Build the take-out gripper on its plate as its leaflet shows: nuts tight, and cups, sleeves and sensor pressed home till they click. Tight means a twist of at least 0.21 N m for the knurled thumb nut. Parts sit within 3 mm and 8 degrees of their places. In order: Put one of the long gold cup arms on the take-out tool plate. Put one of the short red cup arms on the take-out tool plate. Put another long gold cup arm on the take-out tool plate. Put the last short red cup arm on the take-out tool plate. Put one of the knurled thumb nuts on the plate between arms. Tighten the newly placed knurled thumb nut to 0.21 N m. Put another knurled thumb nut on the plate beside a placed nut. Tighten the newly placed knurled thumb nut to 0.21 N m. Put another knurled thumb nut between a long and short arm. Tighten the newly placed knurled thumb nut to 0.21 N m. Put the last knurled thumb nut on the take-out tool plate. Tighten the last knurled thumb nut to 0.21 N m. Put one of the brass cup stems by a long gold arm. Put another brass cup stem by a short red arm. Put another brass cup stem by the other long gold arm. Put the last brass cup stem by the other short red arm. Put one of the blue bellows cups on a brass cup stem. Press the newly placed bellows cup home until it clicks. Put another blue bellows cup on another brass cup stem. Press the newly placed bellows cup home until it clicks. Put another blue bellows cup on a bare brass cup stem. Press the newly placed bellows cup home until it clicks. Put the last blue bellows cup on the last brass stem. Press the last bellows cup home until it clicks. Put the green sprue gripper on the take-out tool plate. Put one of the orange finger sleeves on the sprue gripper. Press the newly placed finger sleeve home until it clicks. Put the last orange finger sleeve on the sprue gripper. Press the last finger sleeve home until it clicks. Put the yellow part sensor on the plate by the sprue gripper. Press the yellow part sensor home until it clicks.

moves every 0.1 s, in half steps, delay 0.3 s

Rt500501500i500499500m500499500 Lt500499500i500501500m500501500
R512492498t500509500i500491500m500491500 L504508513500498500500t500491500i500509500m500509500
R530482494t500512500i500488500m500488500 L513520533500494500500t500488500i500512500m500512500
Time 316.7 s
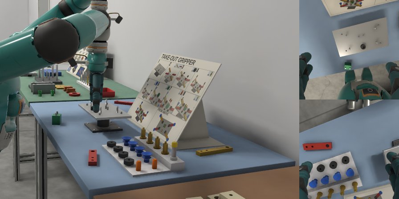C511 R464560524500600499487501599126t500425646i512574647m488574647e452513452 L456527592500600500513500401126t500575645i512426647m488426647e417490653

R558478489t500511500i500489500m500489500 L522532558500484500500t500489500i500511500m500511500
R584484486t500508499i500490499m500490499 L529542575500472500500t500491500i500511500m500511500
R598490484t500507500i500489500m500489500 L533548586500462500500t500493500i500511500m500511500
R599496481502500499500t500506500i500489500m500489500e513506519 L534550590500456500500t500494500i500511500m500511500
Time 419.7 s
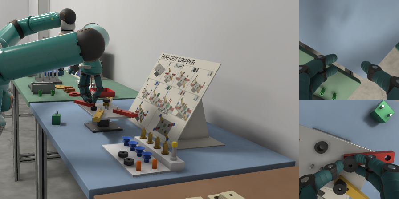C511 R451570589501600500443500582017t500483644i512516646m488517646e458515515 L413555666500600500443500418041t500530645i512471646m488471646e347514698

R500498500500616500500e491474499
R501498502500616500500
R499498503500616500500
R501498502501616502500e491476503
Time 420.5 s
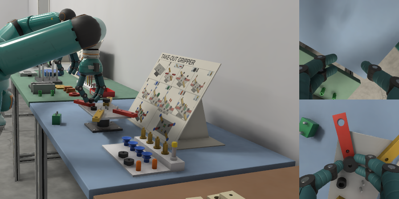C511 R450570589500600500584500555017t500483644i512516646m488516646e456508516 L413555666500600500443500418041t500530645i512471646m488471646e347514698

R501498502500616500500
R503498503500616500500e485472505
R503498503500608500500t500514494i500490496m500489496
R501496502502566499500t500505498i500497499m500496499
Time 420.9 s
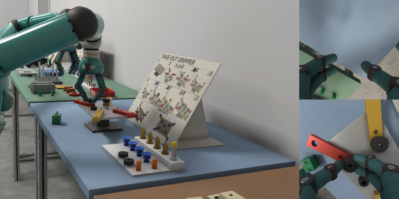C511 R450570590500600500593500463017t500483645i512516646m488516646e453502516 L413555666500600500443500418041t500530645i512471646m488471646e347514698

Rt500499500i500501500m500501500
R501496502500500500500t500498500i500502500m500502500
Rt500497500i500503500m500503500
hold
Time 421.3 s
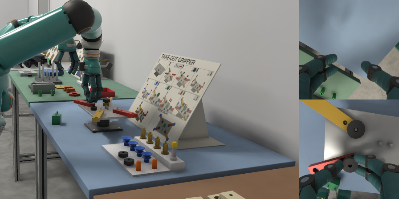C511 R450570590500600500556500417018t500482645i512516646m488517646e451499517 L413555666500600500443500418041t500530645i512471646m488471646e347514698

R500500500m500501499
R500502500500492500500
R499502498500454500500
R499500498500412500500e511518494
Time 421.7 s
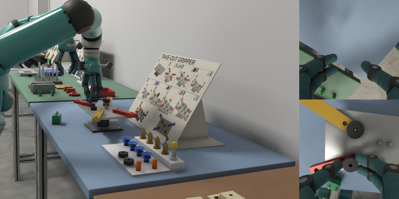C511 R450570590500600500556500417024t500479645i512519646m488521646e451498517 L413555666500600500443500418041t500530645i512471646m488471646e347514698

R499500496500390500500
R499500496500386500500t500499500i500502500
R501502497500386500500t500498500m500501501e511522494
R499500498500386500500i500503500m500502501
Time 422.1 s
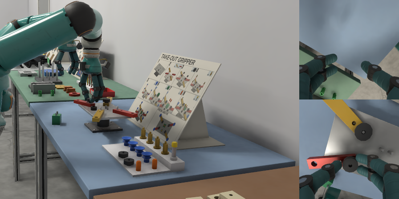C511 R450570590500600500580500439025t500479645i512520646m488521645e452501517 L413555666500600500443500418041t500530645i512471646m488471646e347514698

R499500498499386498500
R499500498500386500500t500499501e509522497
R502500499500386500500
R502500499500386500500
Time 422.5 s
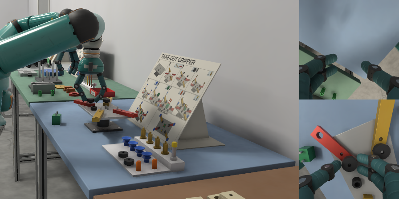C511 R450570590500600500598500519028t500477645i512522646m488522646e455505516 L413555666500600500443500418041t500530645i512471646m488471646e347514698

R502502499499386498500e506516500
R502500499499386498500
R502500499500386500500
R502502499500386500500e506520500
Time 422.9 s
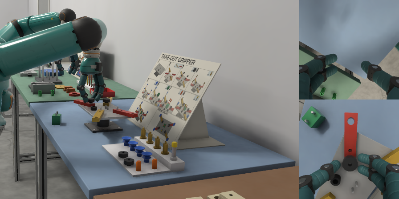C511 R450570589500600500551500586030t500476646i512523646m488523646e457511515 L413555666500600500443500418041t500530645i512471646m488471646e347514698

R503500501500386500500
R501498502500386500500
R501500502502386499500e504516501
R501500502501386497500
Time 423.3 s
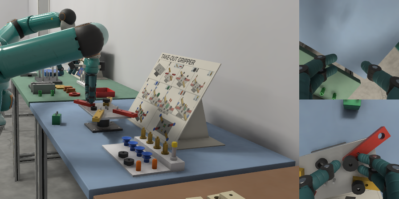C511 R451570589500600500471500596030t500476646i512523646m488523646e458515515 L413556666500600500443500418041t500530645i512471646m488471646e347514698

R501500502499386498500
R501502502500386500500e504518505
R501502502500386500500
R500500500501386497500
